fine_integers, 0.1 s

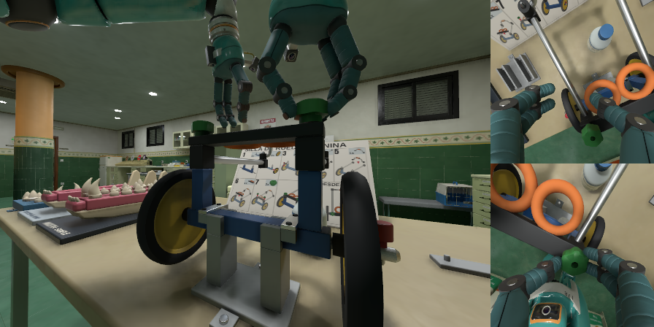R 396 30 1157, -3 -1 -100, 40 -92 -1, 26, tips 0 -21 145, 12 22 146, -12 22 146. L 506 173 1187, 17 -7 -98, -63 -77 -5, 46, tips 0 32 146, 12 -31 147, -12 -31 146. Base. Head 21 -1. Camera 191 32 1087, 94 35 1, 35 -94 0
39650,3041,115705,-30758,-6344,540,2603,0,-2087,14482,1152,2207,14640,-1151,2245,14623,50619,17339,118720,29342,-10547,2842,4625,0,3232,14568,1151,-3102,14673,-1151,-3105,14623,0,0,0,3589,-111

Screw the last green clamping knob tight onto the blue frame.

39746,3086,115705,-31349,1835,499,1101,0,-667,13950,1152,823,14270,-1151,1194,14335,50622,17332,118732,29343,-10548,2840,4673,0,3278,14598,1151,-3070,14679,-1152,-3122,14619,11,-10,1,3580,-107
